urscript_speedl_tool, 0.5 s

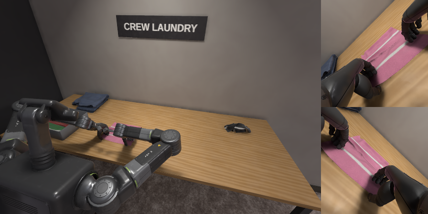R -212 717 756, 1 100 4, 13 -5 99, 37, tips 14 21 124, 21 73 125, 4 73 126, -12 74 122, -28 75 110. L -391 717 809, 2 100 4, -41 4 -91, 37, tips 14 -21 124, 21 -73 125, 4 -73 125, -13 -74 122, -27 -76 109. Base. Camera 733, 1 50 87, 100 -2 0

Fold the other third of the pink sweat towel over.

speedl(in_tool([-0.001, 0.011, 0.000, 0.00, 0.00, 0.00]), a=5) # right
rq_move(248) # right
set_thumb([0.003, 0.052, -0.013]) # right
set_index([-0.002, -0.027, -0.005]) # right
set_middle([0.000, -0.016, -0.003]) # right
set_ring([0.000, -0.011, 0.000]) # right
set_little([0.000, -0.012, 0.000]) # right
speedl(in_tool([-0.001, -0.012, 0.002, 0.00, 0.00, 0.00]), a=5) # left
rq_move(249) # left
set_thumb([0.003, -0.054, -0.016]) # left
set_index([0.000, 0.028, -0.006]) # left
set_middle([0.002, 0.016, -0.004]) # left
set_ring([0.000, 0.015, 0.000]) # left
set_little([0.000, 0.013, 0.000]) # left
set_base([0.000, 0.000, 0.000])
